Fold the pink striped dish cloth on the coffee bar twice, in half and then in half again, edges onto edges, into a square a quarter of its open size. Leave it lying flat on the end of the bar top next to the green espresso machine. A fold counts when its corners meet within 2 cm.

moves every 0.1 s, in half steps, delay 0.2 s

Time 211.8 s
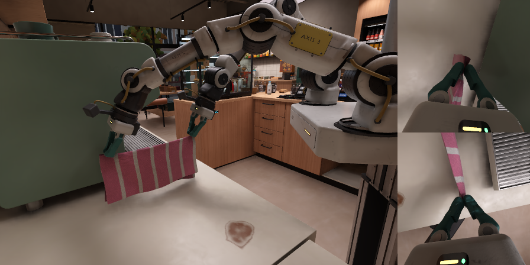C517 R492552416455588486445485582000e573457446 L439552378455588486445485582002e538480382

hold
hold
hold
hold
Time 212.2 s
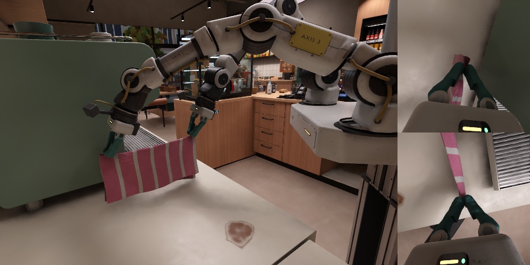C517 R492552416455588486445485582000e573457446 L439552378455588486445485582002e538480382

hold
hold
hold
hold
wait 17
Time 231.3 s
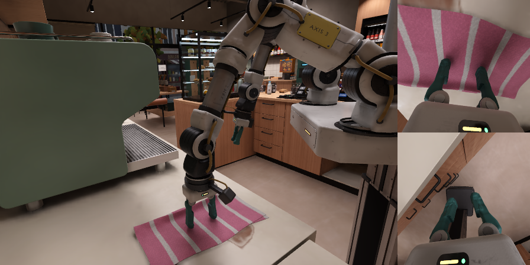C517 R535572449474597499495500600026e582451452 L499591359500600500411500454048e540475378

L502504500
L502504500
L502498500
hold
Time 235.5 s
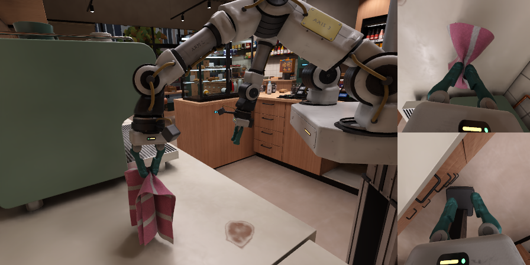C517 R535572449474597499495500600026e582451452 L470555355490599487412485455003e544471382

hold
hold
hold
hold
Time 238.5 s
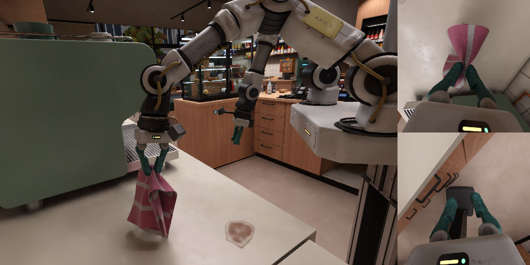C517 R535572449475597499495500600026e582451452 L474557357488598485412483455003e547469385

L556550528489500515500
L556552528487500521500
L556554530486502527500
L556554528486502527500
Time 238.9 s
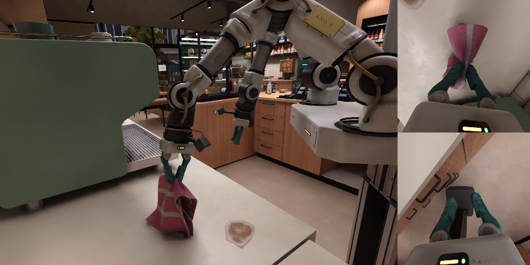C517 R535572449474597499495500600026e582451452 L485567363483597480413476456003e552467391

L556552528488502527500
L552546526488500525500
L550538525489500521500
L546530521493502515500
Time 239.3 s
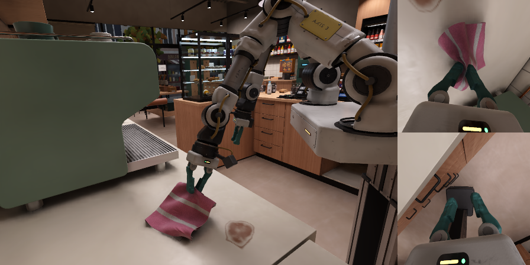C517 R535572449474597499495500600026e582451452 L496578369466590472419457460003e557469401

L541524519495502510500
L533518516495500508500
L521510509496500506500
L508502503
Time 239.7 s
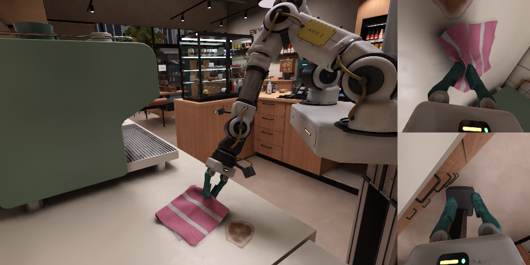C517 R535572449474597499495500600026e582451452 L505585373456583467424445464003e562474411

hold
hold
hold
hold
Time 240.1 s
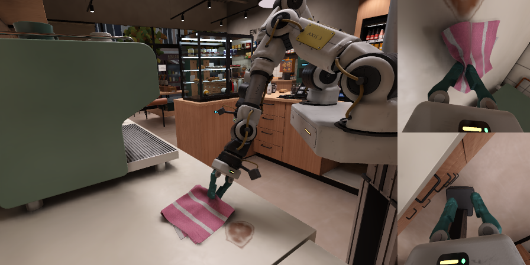C517 R535572449474597499495500600026e582451452 L507586375453581466426443465003e565476414

L491488493502500496500
L479476487503500492500
L469464482505500490500
L464458478507498487500
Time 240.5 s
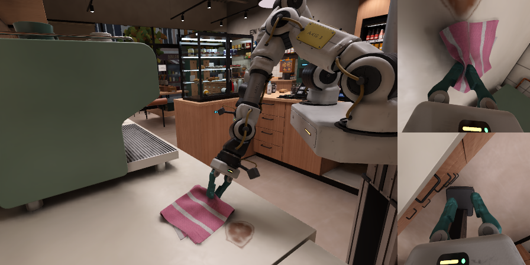C517 R535572449474597499495500600026e582451452 L506585374455583466425444464003e564476413

L460450477511498481500
L456444475514498475500
L452438473516498471500
L450436471516498469500
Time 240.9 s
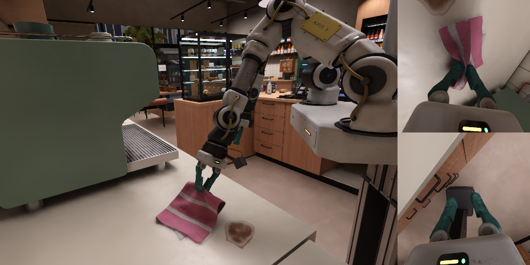C517 R535572449474597499495500600026e582451452 L498576370465589471420455461003e561469405

L452436473516498469500
L456436475516500473500
L462438479519500481500
L469444482519500489500
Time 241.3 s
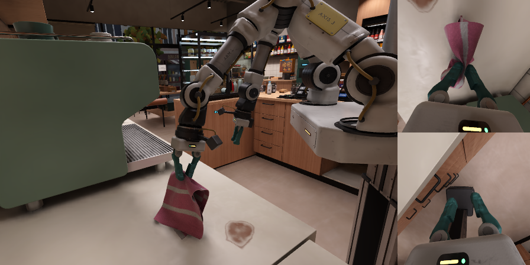C517 R535572449474597499495500600026e582451452 L488564365485597481413478456003e556464394

L475454486518500495500
L481464487516500497500
L489478493
hold
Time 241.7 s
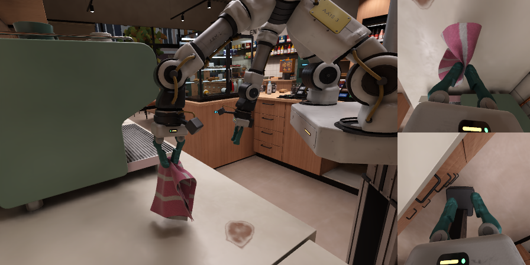C517 R535572449474597499495500600026e582451452 L481553361492599493412490454003e552463385

hold
hold
hold
hold
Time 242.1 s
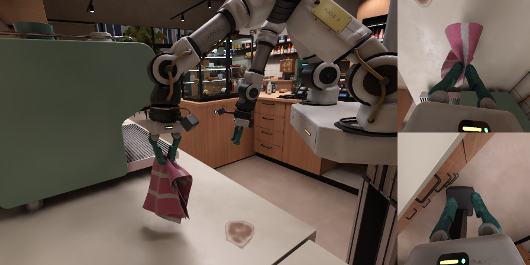C517 R535572449474597499495500600026e582451452 L480552361493600496412492454003e551463383

hold
hold
hold
hold
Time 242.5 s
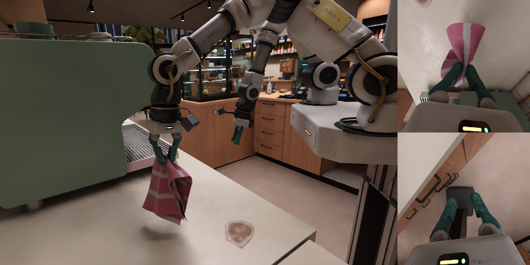C517 R535572449474597499495500600026e582451452 L480552361493600496412492454003e551463383

hold
hold
hold
hold
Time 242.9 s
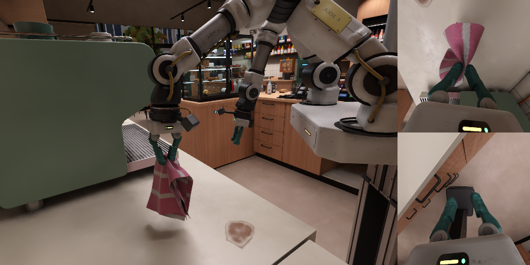C517 R535572449474597499495500600026e582451452 L480552361493600496412492454003e551463383

hold
hold
hold
hold
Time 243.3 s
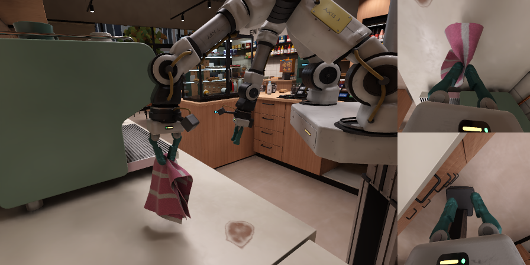C517 R535572449474597499495500600026e582451452 L480552361493600496412492454003e551463383

hold
hold
hold
hold
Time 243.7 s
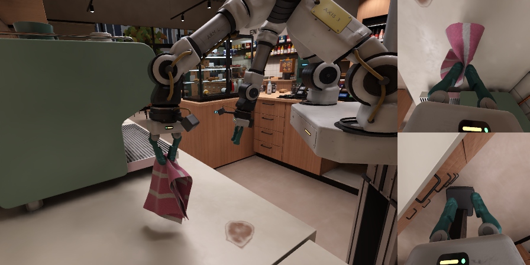C517 R535572449474597499495500600026e582451452 L480552361493600496412492454003e551463383

hold
hold
hold
hold
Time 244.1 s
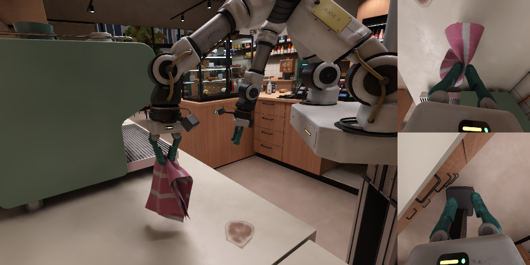C517 R535572449474597499495500600026e582451452 L480552361493600496412492454003e551463383

hold
hold
hold
hold
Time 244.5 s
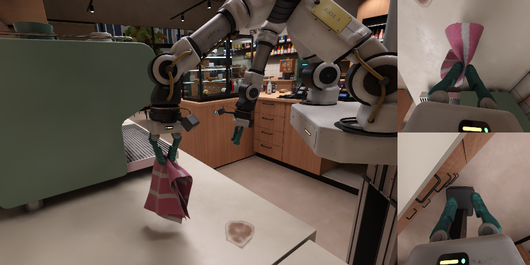C517 R535572449474597499495500600026e582451452 L480552361493600496412492454003e551463383

hold
hold
hold
hold
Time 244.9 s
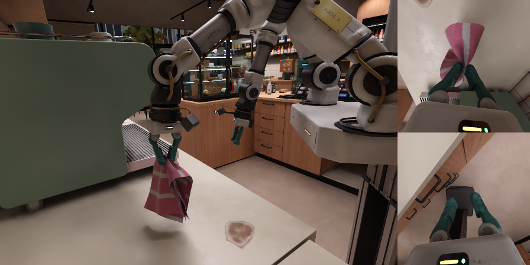C517 R535572449474597499495500600026e582451452 L480552361493600496412492454003e551463383

hold
L500498498500516500500
L498498496500532498500
L498498496498540498500
L498498496498540498500
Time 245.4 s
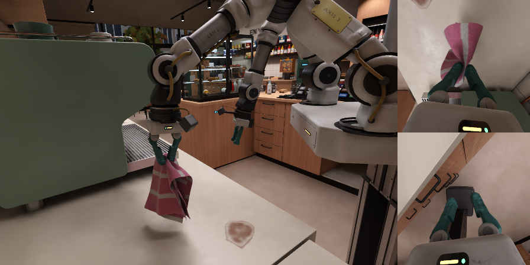C517 R535572449474597499495500600026e582451452 L480552360493600496409492460003e551463383

L498498496498540498500
L498498496498538498500
L498498496498538496500
L498498496498540496500
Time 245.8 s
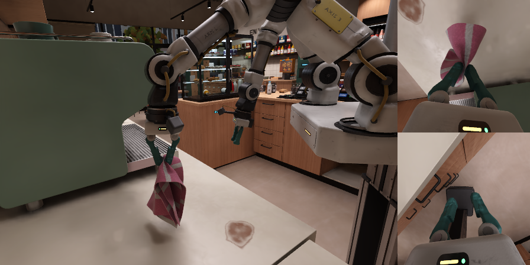C517 R535572449474597499495500600026e582451452 L479552359493600497401493487003e550463380

L498498494498540498500
L498498494498540498500
L498498494498538498500
L498498496498540498500
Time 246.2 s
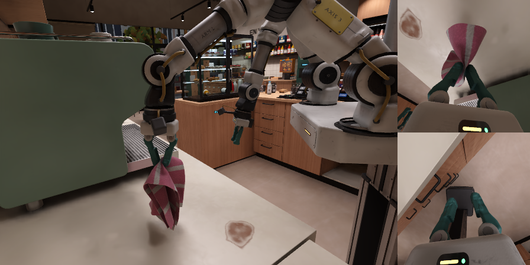C517 R535572449474597499495500600026e582451452 L478552358494600497401495514003e549464378

L496498496498540498500
L496498496498540498500
L498500494498538498500
L498498496498538498500
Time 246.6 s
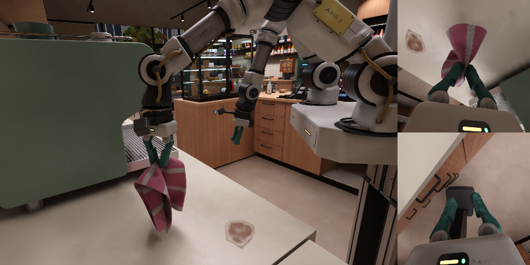C517 R535572449474597499495500600026e582451452 L477552357495600497409497541003e548464376

L498498496498538496500
L498498496498540496500
L498498494498540500500
L496498494496538502500
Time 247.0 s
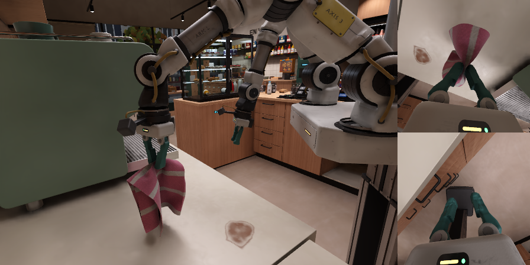C517 R535572449474597499495500600026e582451452 L476552356497600496423500564003e547464374

L498498496496538502500
L498498496496540502500
L498498496496540502500
L496498496496540502500
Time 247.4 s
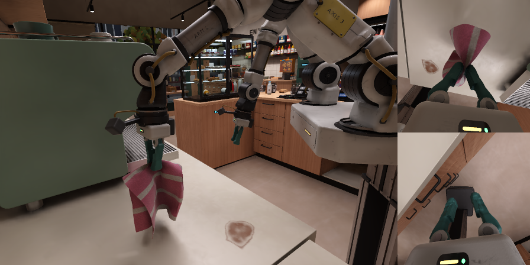C517 R535572449474597499495500600026e582451452 L475552355495600495444501583003e546465372

L496498496498538502500
L496496494498538504500
L498498494496538504500
L498498496496540502500
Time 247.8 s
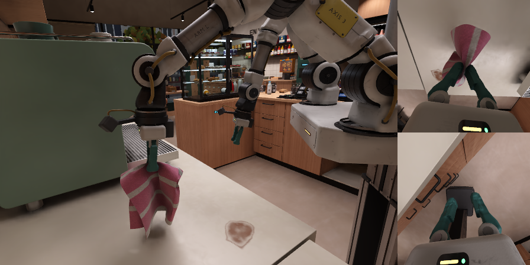C517 R535572449474597499495500600026e582451452 L473552355492600495468502595003e547464370

L496498496496540502500
L496496496496538502500
L498498496496538502500
L498498496498540502500
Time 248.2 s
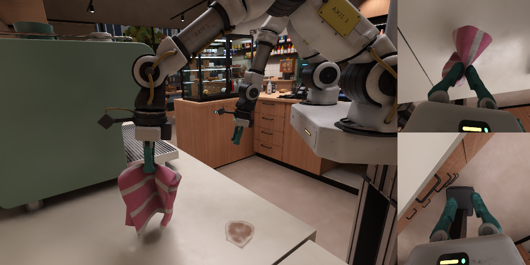C517 R535572449474597499495500600026e582451452 L472552353489599495496504600003e547464368

L498498494498540502500
L496496496496538504500
L496498496496538504500
L500500500496536502500
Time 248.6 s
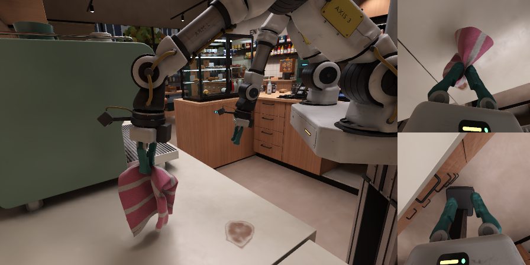C517 R535572449474597499495500600026e582451452 L471552352486599497523506597003e547463365

L513512511496526502500
L528524524494512504500
L541534537494504506500
L547538543493504509500
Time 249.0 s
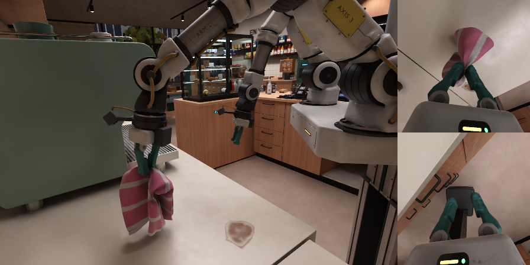C517 R535572449474597499495500600026e582451452 L472554353484599498543509590003e547463363

L549542543491506509500
L549546543487508509500
L547550543481514511500
L547554543475518514500
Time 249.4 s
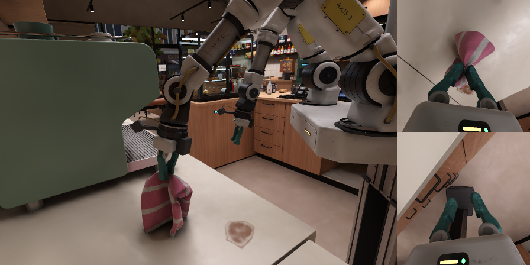C517 R535572449474597499495500600026e582451452 L480563361478597493545517588003e551460368

L547556543473520516500
L547554543473520516500
L547552543473522516500
L545546541475520516500
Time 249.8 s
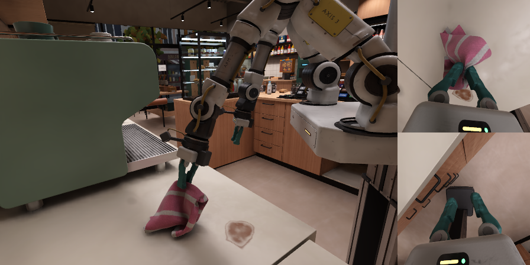C517 R535572449475597499495500600026e582451452 L489574370467592480553535577003e552462383

L543538535479516512500
L538530533483510509500
L534524530486508507500
L528518524488506505500
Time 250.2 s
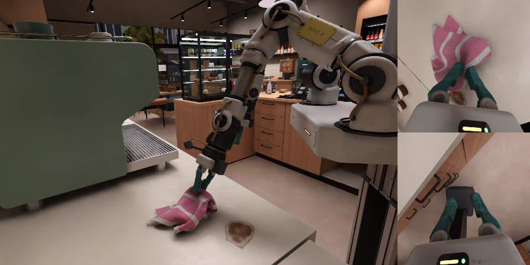C517 R535572449474597499495500600026e582451452 L498583377456585471558552563003e560473408

L519510515492504503500
hold
hold
hold
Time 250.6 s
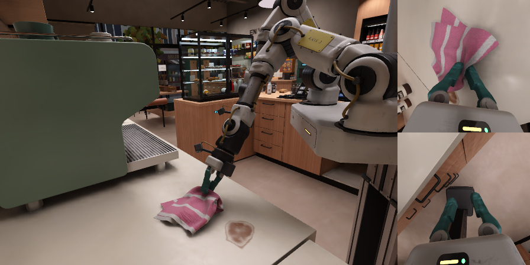C517 R535572449474597499495500600026e582451452 L502586382452581467558558557003e569481419

hold
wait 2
L504498500500500500529
L504498502
L506498502
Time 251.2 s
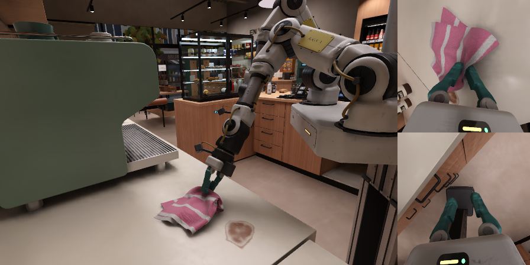C517 R535572449474597499495500600026e582451452 L502586382452581467558558557003e570481419

L506498504
L508494503
L511490507
L515480511
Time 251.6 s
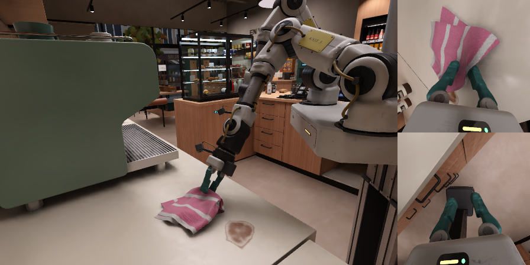C517 R535572449474597499495500600026e582451452 L503586382452581467558558557029e570481420

L517470515502498500500
L517456513508488499500
L513446507514478497500
L508444497518472497500
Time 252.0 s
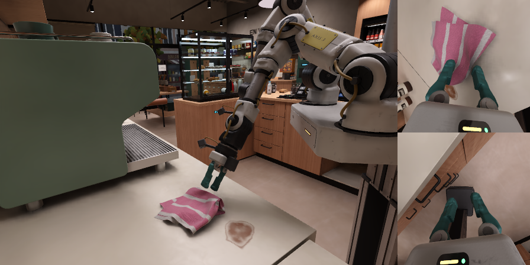C517 R535572449474597499495500600026e582451452 L506582385452582467558557558032e574478420

L505452486518470497496
L503464480518470497500
L500476478518470497500
L498486476518470497500
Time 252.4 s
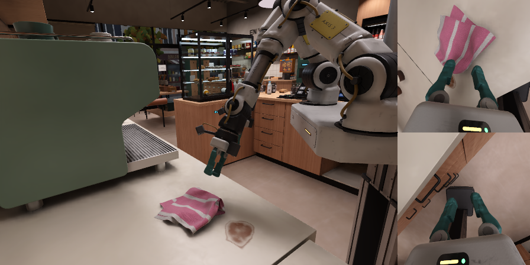C517 R535572449474597499495500600026e582451452 L507572385459586469548549573032e575465411

L496488474518468497500
L496490468518468497500
L497490464520468497500
L497492462520468497500
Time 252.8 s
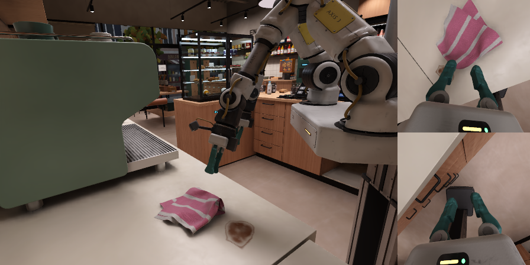C517 R535572449474597499495500600026e582451452 L507569380468590472532538587028e571460402

L495492462520468497500
L495492464518470495500
L495492464520470497500
L495492464520468497500
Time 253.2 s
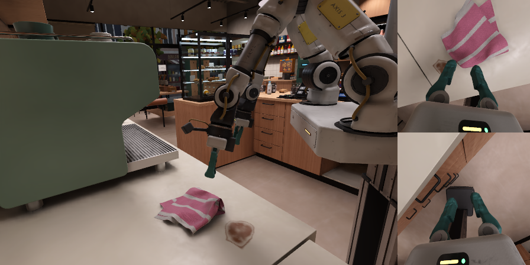C517 R535572449474597499495500600026e582451452 L506567373476594478512525596028e566456393

L495492462520468497500e483496465
L495492464518468497500e484500469
L496492466518470497500e486500467
L496492470516472497500e486500469
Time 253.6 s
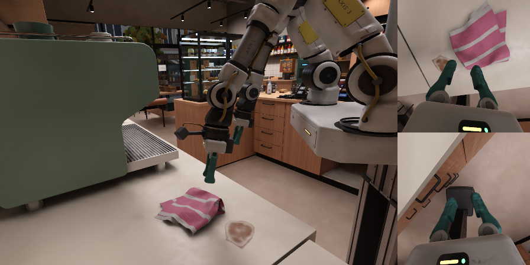C517 R535572449474597499495500600026e582451452 L504566366482597486491512599028e562455384

L496492474514478497500e488500477
L499496484508486499500
L502498494
L502498500500500500500
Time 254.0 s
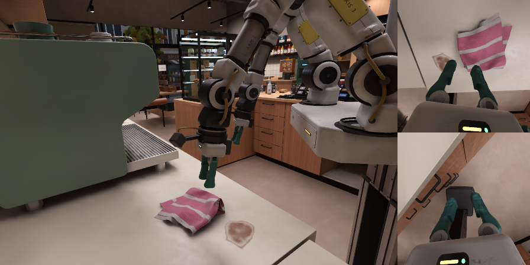C517 R535572449474597499495500600026e582451452 L503565359487599494472502596028e560454378

hold
hold
R497498492500498500506 L502500500500504502504
R489500481500494502500 L502502500500508502500
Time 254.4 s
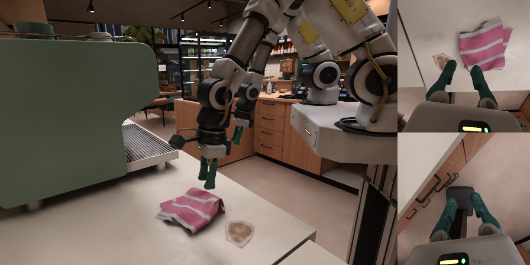C517 R535572449474597499495500600026e582451452 L503565359487599496470500595028e559455377

R473502460498488504500 L502506500502518504500
R460502439496482506500 L502510502502528506500
R448502423496478506500 L500514502503534508500
R444502418497474508500 L502516500503538510500
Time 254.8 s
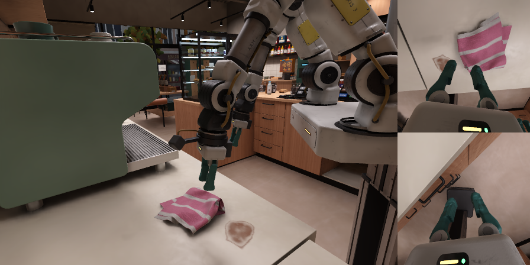C517 R531572444473596497490501599032e580452451 L503566359485599498478499598032e559454376

R444502416495474508500 L502516500503538510500
R444502414495474508500 L502514502503540510500
R442502414495474508500 L502514504503540510500
R442502416497474508500 L502514502505540510500
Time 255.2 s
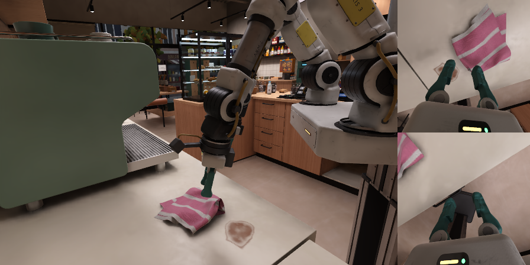C517 R519573427470595489473502596032e574456447 L503569359479598504505497600032e558454369

R442502416497474508500 L502514502505540508500
R442502414495474510500 L500514502503540510500
R444502416495474510500 L500514502503540510500
R444502416495474508500 L502514502503540510500
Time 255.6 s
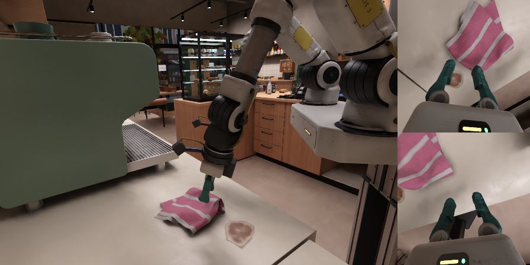C517 R507574410468593482456502590032e567463443 L503573359475596513532496595032e556455358

R444502416495474508500 L500512502505540510500
R444502420495474508500 L500510502505538510500
R446504424495474510500 L500510502503538508500
R449508429495476508500 L500512500503538508500
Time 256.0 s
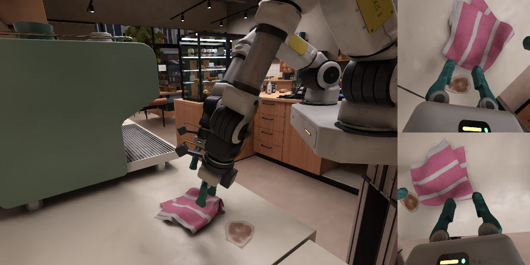C517 R495575392467590473440502580032e560472440 L502576359474594522557497582032e555459347

R455514435497480508500 L496516498503530508500
R458518441496486506500 L491522493502520506500
R462524445496490504500 L487524489500514504500
R464528448496490504500 L483522485500514502500
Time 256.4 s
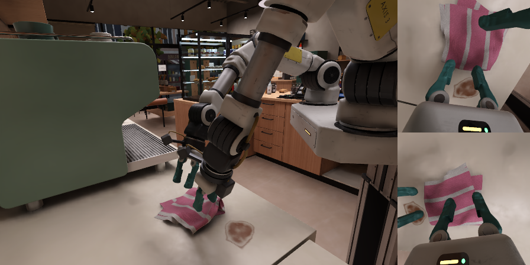C517 R485577378467588466429501570032e553486437 L501579359475592530575499567032e554463338

R471526458498492504500 L483516487500512502500
R480520469498494504500 L487512491500510502500
R489510485 L496506494
R498502496 L500500500500502502500
